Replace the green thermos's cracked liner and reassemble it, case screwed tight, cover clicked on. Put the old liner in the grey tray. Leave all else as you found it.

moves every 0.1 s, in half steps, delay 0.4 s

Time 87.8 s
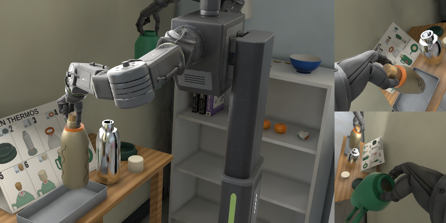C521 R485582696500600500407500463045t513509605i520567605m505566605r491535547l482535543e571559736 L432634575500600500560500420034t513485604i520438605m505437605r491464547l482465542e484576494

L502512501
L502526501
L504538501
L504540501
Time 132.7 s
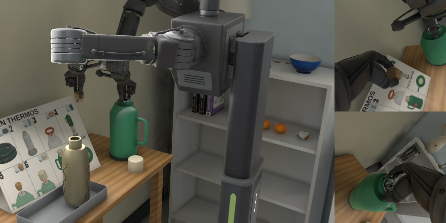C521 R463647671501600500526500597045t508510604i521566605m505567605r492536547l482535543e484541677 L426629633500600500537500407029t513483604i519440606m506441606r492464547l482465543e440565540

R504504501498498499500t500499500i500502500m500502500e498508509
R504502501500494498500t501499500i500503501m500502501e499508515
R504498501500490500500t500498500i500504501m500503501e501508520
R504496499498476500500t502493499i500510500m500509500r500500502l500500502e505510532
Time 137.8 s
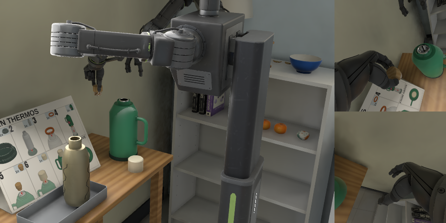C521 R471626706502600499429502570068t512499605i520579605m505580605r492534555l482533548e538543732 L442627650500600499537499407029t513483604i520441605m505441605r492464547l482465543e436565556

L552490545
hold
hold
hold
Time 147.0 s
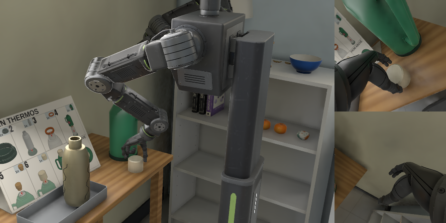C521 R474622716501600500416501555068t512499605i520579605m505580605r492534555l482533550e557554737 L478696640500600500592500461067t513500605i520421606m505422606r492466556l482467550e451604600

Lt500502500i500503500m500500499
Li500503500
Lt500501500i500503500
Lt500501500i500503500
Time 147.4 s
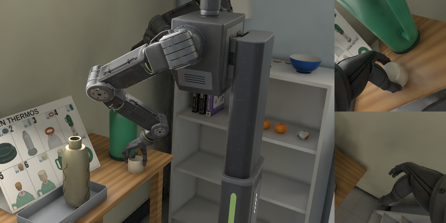C521 R474622716501600500416501555068t512499605i520579605m505580605r492534555l482533550e557554737 L478699640500600500592500461058t513497605i519425606m505427606r492466556l482467550e452608597

Li500503500
Lt500493500m500503500
Lt501476499i500509499m500511499r500500498l500500498
Lt502462494i499517497m500518496
L500486500t503460492i498521497m500518496r500500497l501500498e494482510
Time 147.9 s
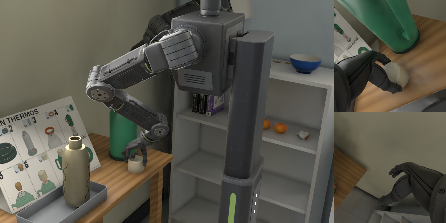C521 R474622716501600500416501555068t512499605i520579605m505580605r492534555l482533550e557554737 L478699640500600500592500461059t513499605i519429606m505427605r492466556l482467550e452608597

L500460500t503459490i498523496m500520495l501500498e489448533
L500428500r500500498e487408557
L501398498r500500498l500500498e487376567
L501378496r500500498l500500498e492360563
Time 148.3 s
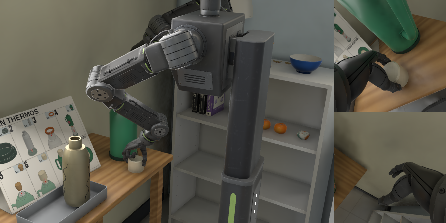C521 R474622716501600500416501555068t512499605i520579605m505580605r492534555l482533550e557554737 L478699640500600500592500461053t512496605i520430605m505430605r492466554l482467548e452608597

L501368496e495354548
L501366496t504460490r500500498l500499498e497358530
L501364496e498362511
L501364496e499368494
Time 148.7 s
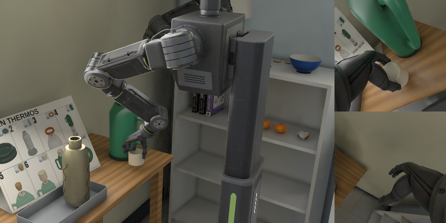C521 R474622716501600500416501555068t512499605i520579605m505580605r492534555l482533550e557554737 L478692640500600500592500461052t512495605i520430606m506430605r492466552l483467546e450596604

L501364498r500499498l500499499e497374478
L502364500498502500500
L499364504500506500500
L492374516500516500500e510378446
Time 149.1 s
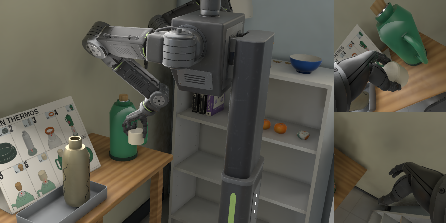C521 R474622716501600500416501555068t512499605i520579605m505580605r492534555l482533550e557554737 L478667640500600500592500461052t513495605i520430606m506430605r492466549l482466544e449572610

L483392533500528500500r499499499e516384445
L478418548500538500500e515410449
L474444557500542498500e499452451
L471466560500546498500e483492455
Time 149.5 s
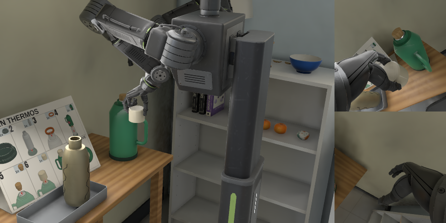C521 R474622716501600500416501555068t512499605i520579605m505580605r492534555l482533550e557554737 L477644641500600500592500460052t513495605i520430606m506430605r492466548l482465543e449552605

L469482561500546500500e470520458
L469490559502548500500e467536463
L469496559502546500500e466544469
L469498559502546500500e469546474
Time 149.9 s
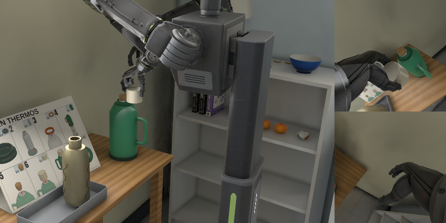C521 R474622716501600500416501555068t512499605i520579605m505580605r492534555l482533550e557554737 L475630646500600500584500446052t513495605i520430606m506430605r491465547l482465543e451536597

L471500560502546500500e473548482
L472506556502544501500e476552487
L476516545502536501500e477558491
L482522529502526500500e482554494
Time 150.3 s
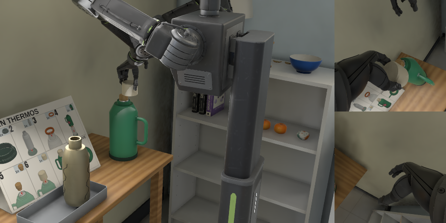C521 R474622716501600500416501555068t512499605i520579605m505580605r492534555l482533550e557554737 L469627658500600499564499423052t513495605i520430606m506430605r491465547l482465543e446540590

L491516514
hold
hold
hold
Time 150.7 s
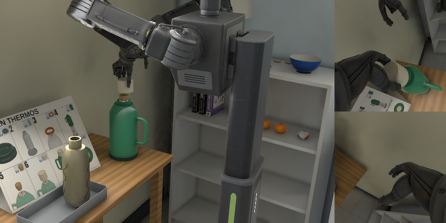C521 R474622716501600500416501555068t512499605i520579605m505580605r492534555l482533550e557554737 L464628668500600499543499409052t513495605i520430606m506430605r491465547l482465543e442548588

hold
Re494490501 L501516498
L500530500e491536506
L502540500e488556503
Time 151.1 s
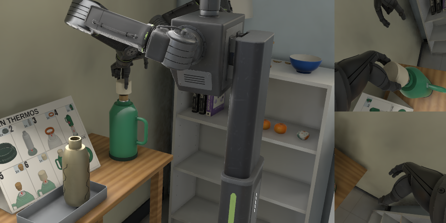C521 R474622716501600500416501555068t512499605i520579605m505580605r492534555l482533550e557554737 L462630670500600500537499407052t513495605i520430606m506430605r491465547l482465543e441552588

L501542498
L501540496
L501536496
L501530498
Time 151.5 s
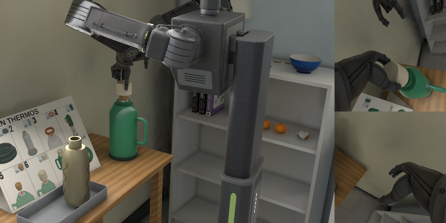C521 R474622716501600500416501555068t512499605i520579605m505580605r492534555l482533550e557553737 L463632671500600500537500407052t513495605i520430606m506430605r491465547l482465543e440554588

L501522498
L501516498
L501514496
L501520496
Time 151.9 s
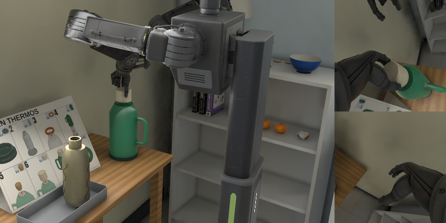C521 R474622716501600500416501555068t512499605i520579605m505580605r492534555l482533550e557553737 L462639671500600500537499407052t513495605i520430606m506430605r491465547l482465543e439562588

L501522498500500500500
L501522498
Lt503459490i498521496r500499500
hold
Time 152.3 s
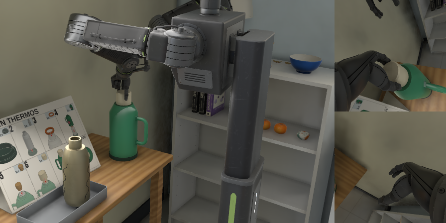C521 R474622716501600500416501555068t512499605i520579605m505580605r492534555l482533550e557553737 L462642671500600500537500407052t513495605i520430605m506430605r491465547l482465543e439565589

hold
L501512496
L501504496
L501498496
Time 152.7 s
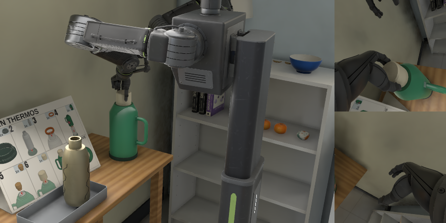C521 R474622716501600500416501555068t512499605i520579605m505580605r492534555l482533550e556553737 L462642671500600501537501407052t512496604i520431605m505431604r491464547l482465543e439566589

L501492496
L503492495
hold
hold
L503498495
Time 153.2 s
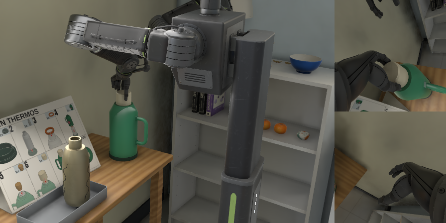C521 R474622716501600500416501555068t512499605i520579605m505580605r492534555l482533550e556553737 L462642671500600500537500407052t512496604i520431605m505431604r491464547l482465543e439565589

L501502498t502468495i499515498m499515497
Lt501489500i499505500m500505499
Lt500501500i500499500m500499500
L501502496500498500500t500501500i500499500
L501498496t500501500i500499500m500499500
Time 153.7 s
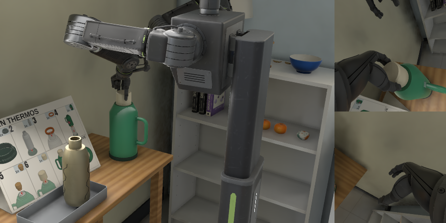C521 R474622716501600500416501555068t512499605i520579605m505580605r492534555l482533550e557553737 L462642671500600500537500407053t512496604i520431605m506431605r491464547l482465543e438565588

L501476496t500502500i500498500m500498500e502478501
L503454495t500504500i500494500m500494500r500501501l500500501
L501434487500498500500t500508500i500488500m500488500r500500503l501502502
L496428474500496500500t500508500i500489500m500488500r500501503l500502504
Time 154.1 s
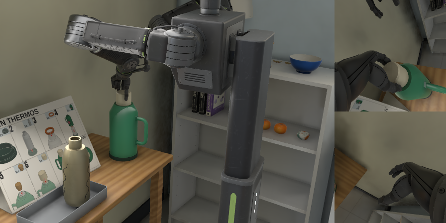C521 R474622716501600500416501555068t512499605i520579605m505580605r492534555l482533550e557553737 L462642671500600500537500407057t512498604i520429605m505429605r491464547l482465543e438566588

L489434445500492500500t501504500r500501506l500501503
L483444418500486500500m500497500e492452422
L477450394498482500500r500501504l500500501
L476454387498480499500l500500501
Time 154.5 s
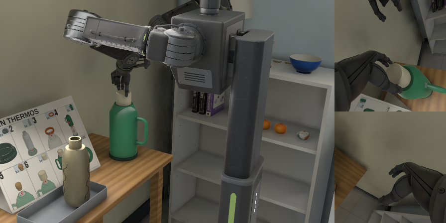C521 R474622716501600500416501555068t512499605i520579605m505580605r492534555l482533550e556553737 L462636670500600500538500408069t512503605i520421606m505422605r491465548l482466544e439561587

L478458396498482499500
L484468415500486498500l501500501
L491480445l501500501
L496490472498496500500l500500501
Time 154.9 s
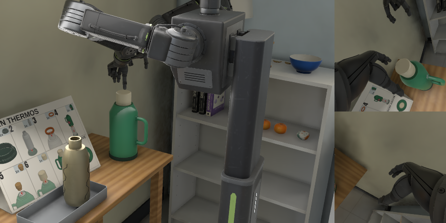C521 R474622716501600500416501555068t512499605i520579605m505580605r492534555l482533550e556553737 L460626659500600501544501410080t513507604i520415605m505414605r492466554l482467547e437553575

Ll500500502
hold
hold
hold
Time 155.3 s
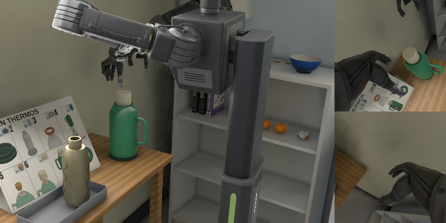C521 R474622716501600500416501555068t512499605i520579605m505580605r492534555l482533550e557553737 L457620644500600501552501415080t513507604i520415605m505414605r492466555l482467548e438549560

hold
hold
hold
hold
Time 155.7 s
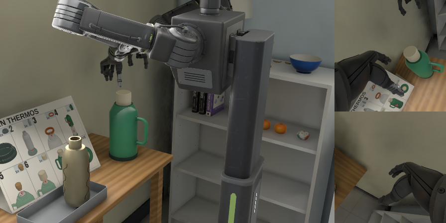C521 R474622716501600500416501555068t512499605i520579605m505580605r492534555l482533550e557553737 L456619643500600500553500415080t513507604i520415605m505414605r492466555l482467550e438549559

hold
hold
hold
hold
